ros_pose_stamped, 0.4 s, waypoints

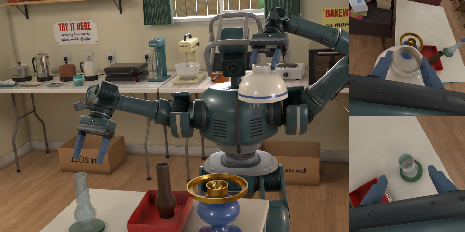R 510 -441 220, 52 -24 -82, -42 -91 0, 84. L 341 87 439, 77 -27 -58, -33 -94 0, 57. Base. Camera 1825 34 725, -95 -15 -28, -13 99 -8
right_pose: {position: {x: 0.5103, y: -0.4411, z: 0.2197}, orientation: {x: 0.932, y: -0.202, z: 0.293, w: 0.065}}
right_gripper: {position: 0.0836}
left_pose: {position: {x: 0.3410, y: 0.0869, z: 0.4388}, orientation: {x: 0.875, y: -0.148, z: 0.453, w: 0.078}}
left_gripper: {position: 0.0567}
base: {forward: 0.0000, left: 0.0000, turn_left: 0.000}

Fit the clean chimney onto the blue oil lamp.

right_pose: {position: {x: 0.5513, y: -0.4585, z: 0.1568}, orientation: {x: 0.932, y: -0.203, z: 0.292, w: 0.068}}
right_gripper: {position: 0.0553}
left_pose: {position: {x: 0.3407, y: 0.0869, z: 0.4394}, orientation: {x: 0.875, y: -0.148, z: 0.454, w: 0.078}}
left_gripper: {position: 0.0469}
base: {forward: -0.0002, left: 0.0001, turn_left: 0.000}
